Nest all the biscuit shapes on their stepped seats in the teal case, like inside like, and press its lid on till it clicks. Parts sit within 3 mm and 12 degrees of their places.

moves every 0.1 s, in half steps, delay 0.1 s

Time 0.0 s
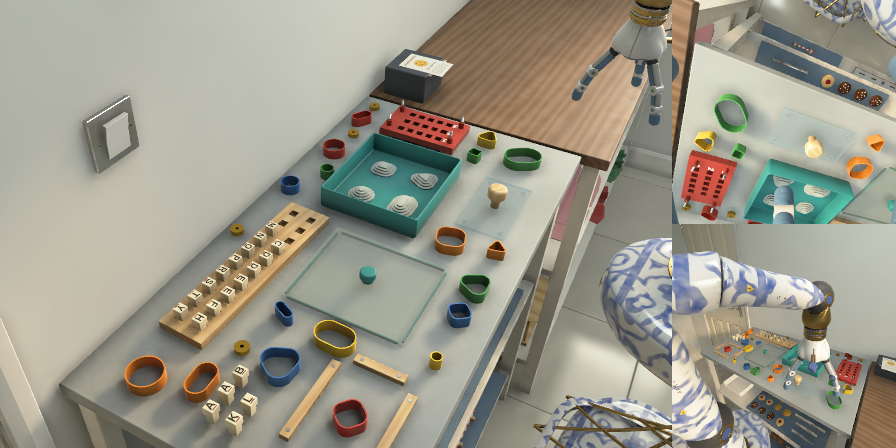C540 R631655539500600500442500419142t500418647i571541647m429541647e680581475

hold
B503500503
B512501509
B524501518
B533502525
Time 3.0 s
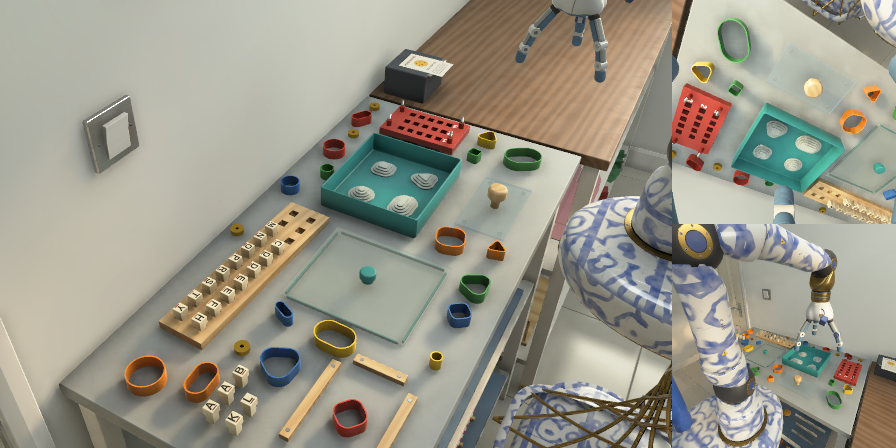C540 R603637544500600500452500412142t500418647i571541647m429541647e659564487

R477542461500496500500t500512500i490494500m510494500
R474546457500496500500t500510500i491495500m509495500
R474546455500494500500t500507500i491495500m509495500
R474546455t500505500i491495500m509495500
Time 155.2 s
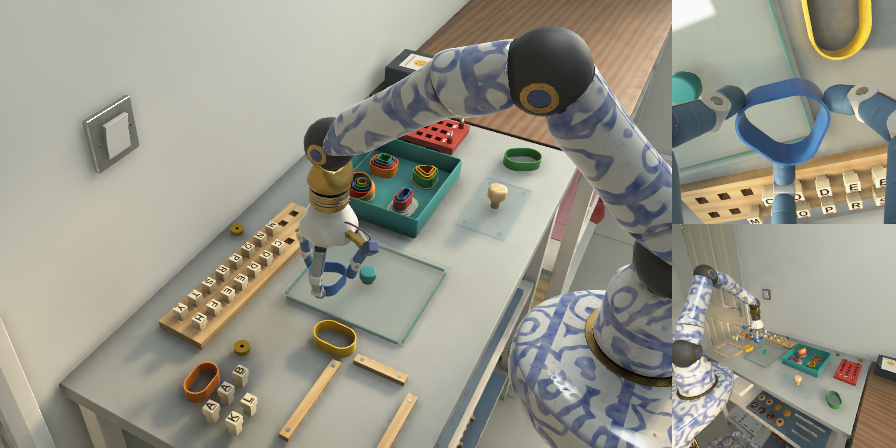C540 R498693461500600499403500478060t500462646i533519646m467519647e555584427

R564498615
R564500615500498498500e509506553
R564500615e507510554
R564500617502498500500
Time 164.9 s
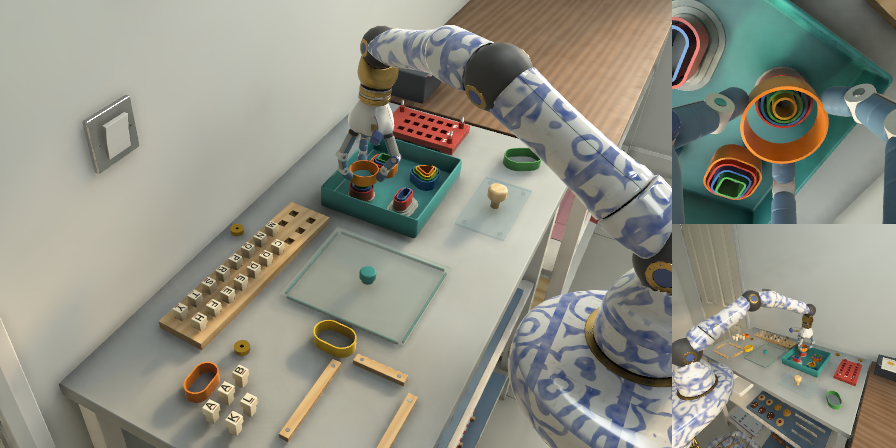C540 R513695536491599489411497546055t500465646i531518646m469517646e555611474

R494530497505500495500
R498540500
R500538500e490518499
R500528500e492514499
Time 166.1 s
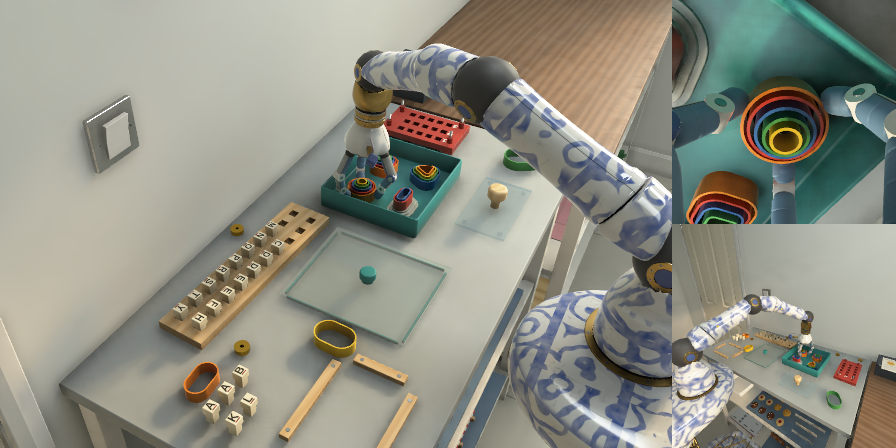C540 R512706536494599492411498545055t500465646i531518646m470518646e552616474

R500502500
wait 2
Rt500504499i496497499m505498499
Rt500501500i499500500m501500500
Rt500499500i501500500m499500500
Rt500498500i501501500m499501500
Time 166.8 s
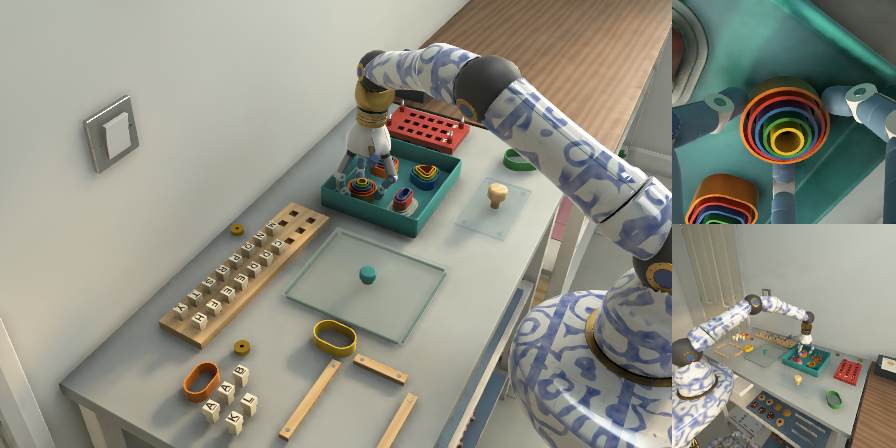C540 R513707536492599491411497545057t500464646i532519646m469518646e552616474

Rt500498500i502501500m498501500
Rt500497500i502501500m498501500
Rt500497500i503501500m496502500
Ri501501500
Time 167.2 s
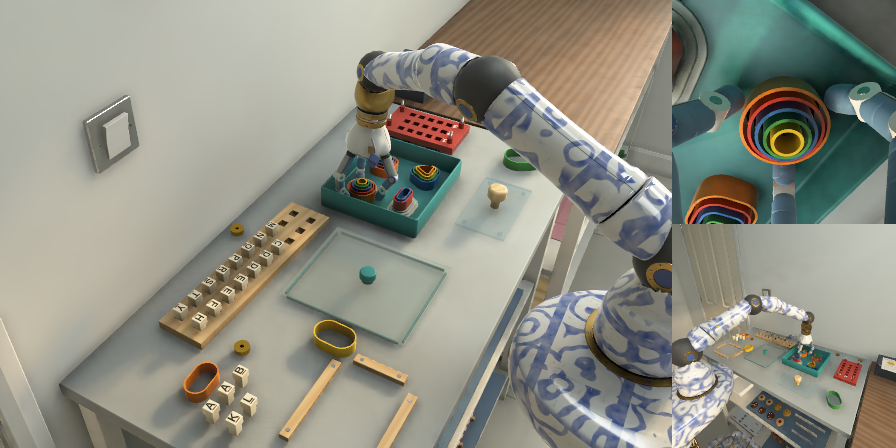C540 R512707536492599491411497545062t500461646i534520646m467519646e552617474

Rm496502500
hold
R500486500
R500462500
R494446489500498500500t500499500
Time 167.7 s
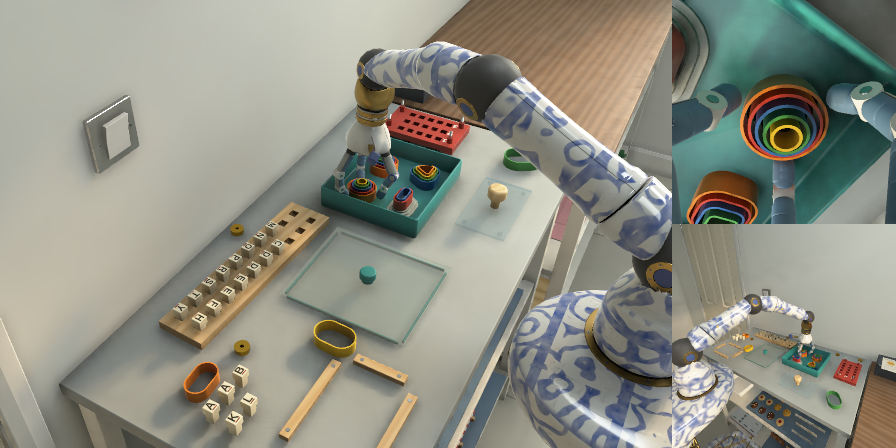C540 R512703536492599491411497546066t500459646i535521646m463521646e553615474

R484446468500494500500i501500500m501500500
R468460438500488500500
R451476408502482500500
R441490389502478500500
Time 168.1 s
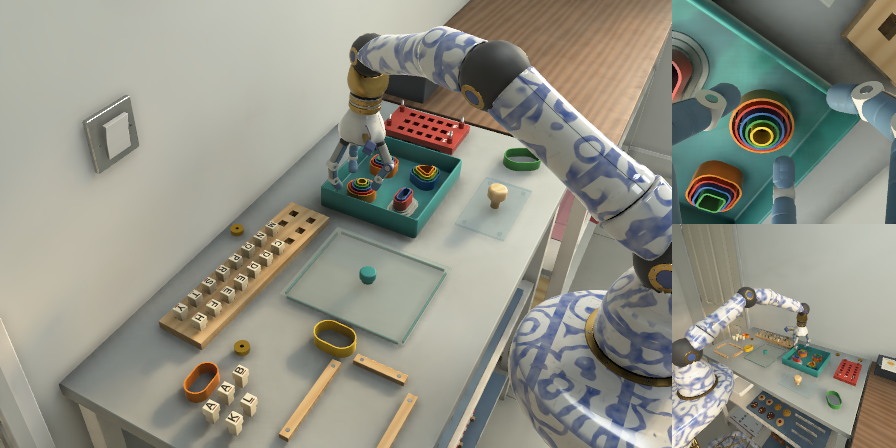C540 R507695527492599491408497540067t500459646i536521646m464521646e552608468

R438496381502474500500e476468425
R440498381504470499500
R440500381504468497500
R440500381502468498500
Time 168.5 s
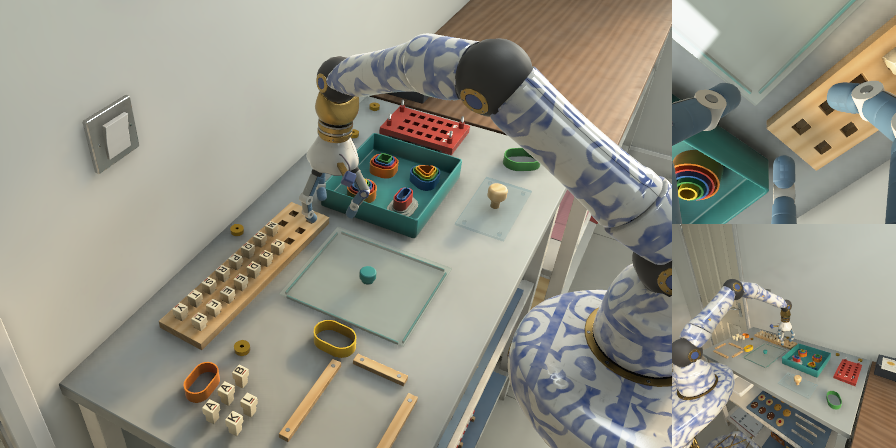C540 R494694501494600493402496520067t500459646i536521646m464521646e548600452

R438500383502466500500
R438498383504464499500
R440498383504464499500e482504438
R440500381504466499500
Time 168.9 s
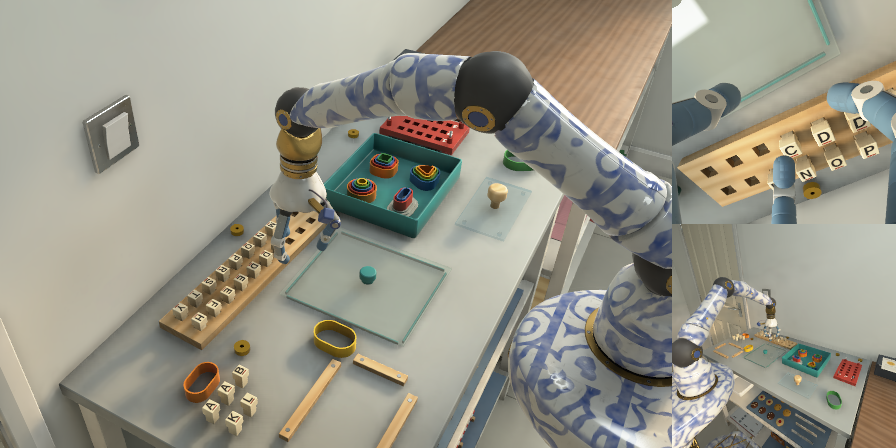C540 R481694475497600495400497493067t500459646i536521646m464521646e544598439

R440500381504466499500
R438500381504466499500
R440500381504468499500
R440500381502470502500
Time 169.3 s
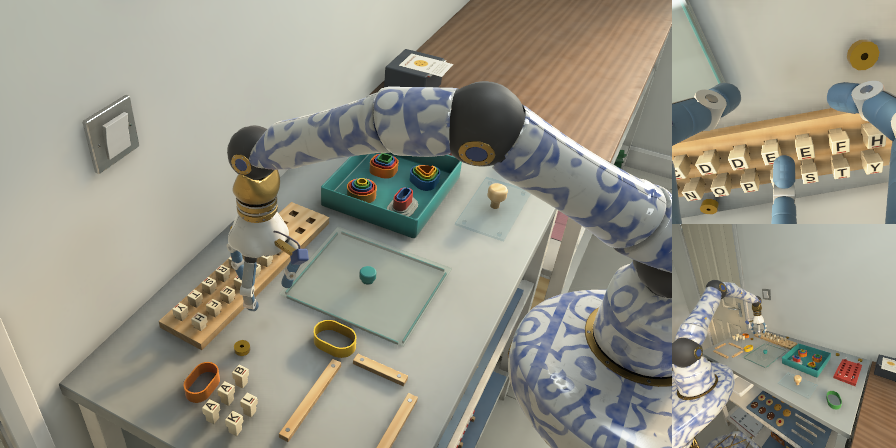C540 R468694449499600498405498468067t500459646i536521646m464521646e540601426

R440502383502472502500
R443510389502476500500
R448522398502480500500
R464532424500486500500
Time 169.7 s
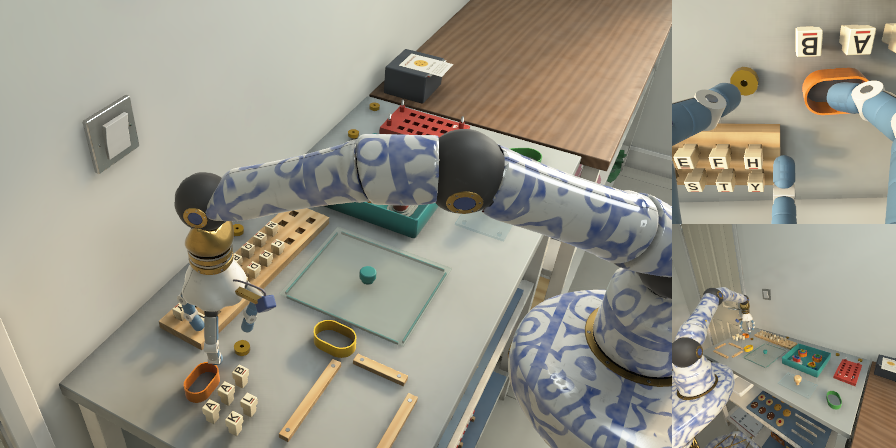C540 R455695424500600500413500450067t500459646i536521646m464521646e534611416

R481536460500492502500
R492526487
R498510498
hold
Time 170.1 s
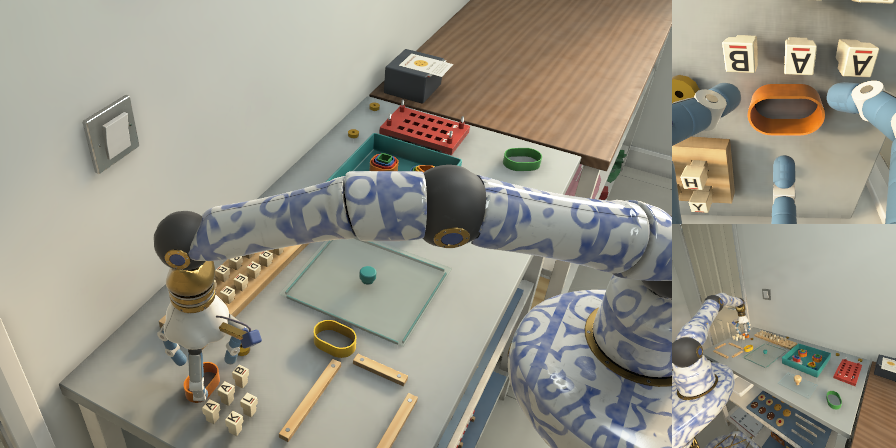C540 R451702416499600500416499445067t500459646i536521646m464521646e531621413

hold
hold
R498508500t500505500i496498500m504497500
R496516499
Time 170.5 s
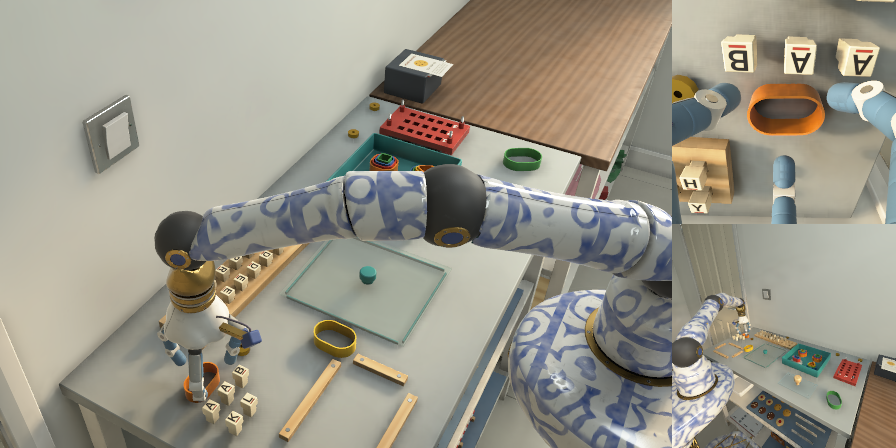C540 R451702417499600500416499445067t500459646i536521646m464521646e531621413

R498522498t500501500i499500500m501499500
R500524500t500503499i495497499m505497499
R500522500t500501500i499499500m501499500
R498514500t500503500i497498500m503498500
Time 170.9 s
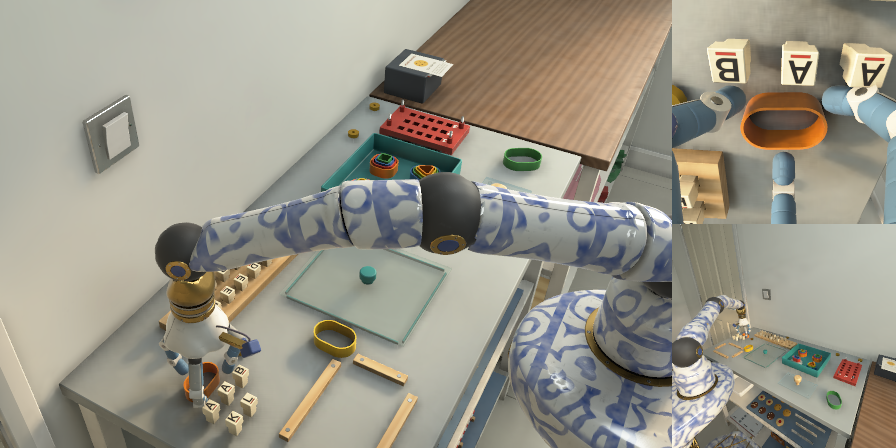C540 R450707416499600500416499445056t500464646i531518646m469518646e530625413

Rt500506499i493496499m507496499
Rt500499500i500500501m500501500
hold
Rt500497501i504502501
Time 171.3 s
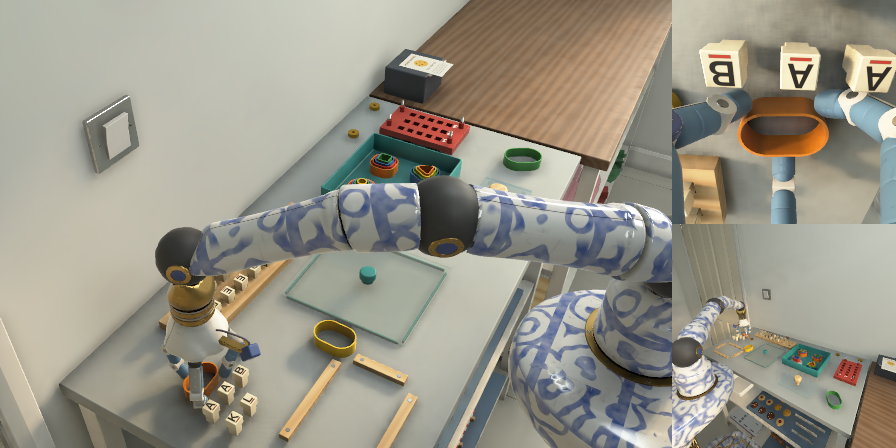C540 R450708416499600500416499445051t500466646i529516646m472516646e530625413

Rt500502501i497499500m502499501
Rt500504501i495497500
Rt500505500m504497500
Rt500506500i495497500m505497500
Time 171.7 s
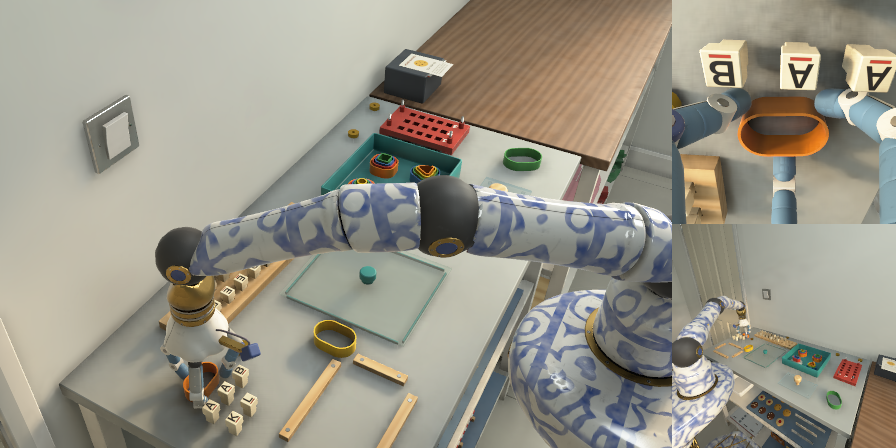C540 R450708416499600500416499445049t500467647i527516647m472517647e530625413

Rt500506500i495497500m505497500
Rt500503499i497498499m503498499
R502496500t500503498i495497498m505497498
R502476502e503490496
R507450509e508472497
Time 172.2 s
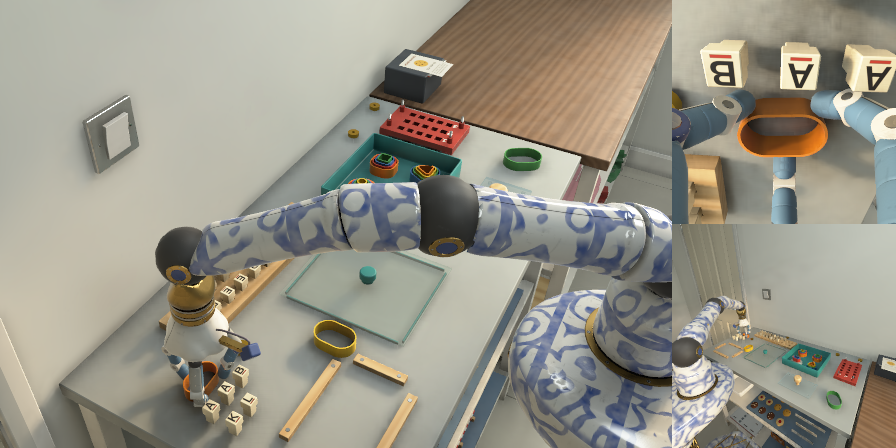C540 R450708416499600500416499445045t500469647i526515647m473516647e530625413

R525434533m504497498e521438505
R547432562e534410516
R566454586e540408525
R576478599500502498500e540422531
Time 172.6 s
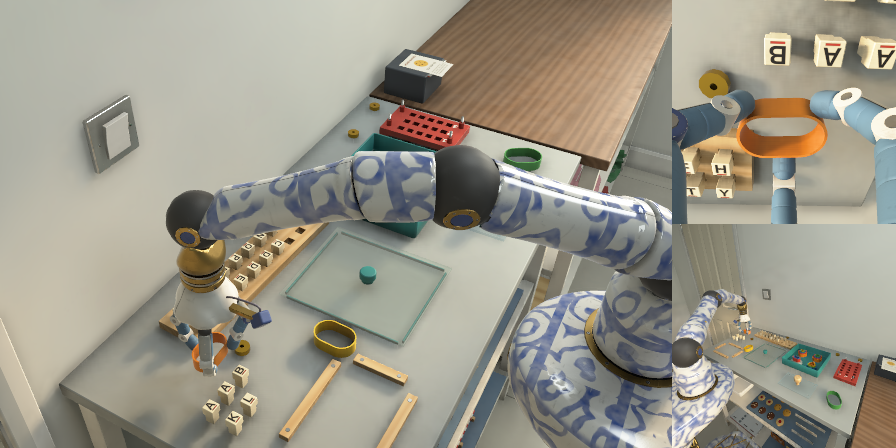C540 R456695423498600500416499445045t500469646i525514647m473516646e535612414

R578494605
R578498605
R578498603
R578500603502502498500
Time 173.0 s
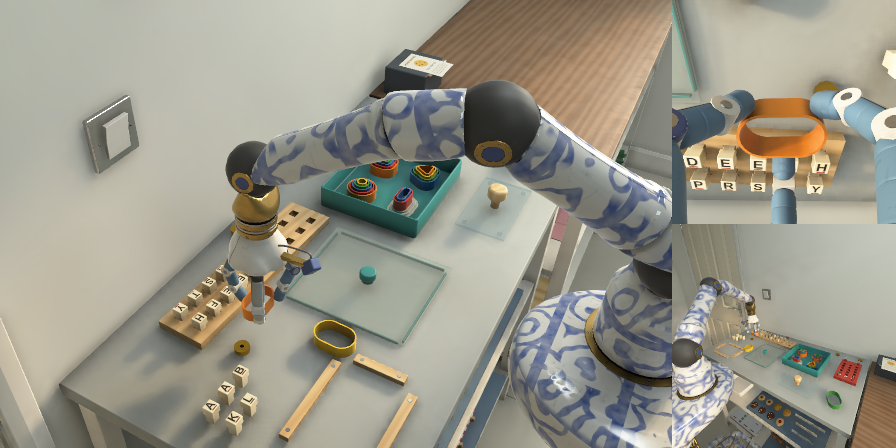C540 R472693445498600500416498446045t500469646i525514647m473515646e543597422

R580500602
R580500602500502498500e528474543
R578498605e526480543
R578500603e526486545
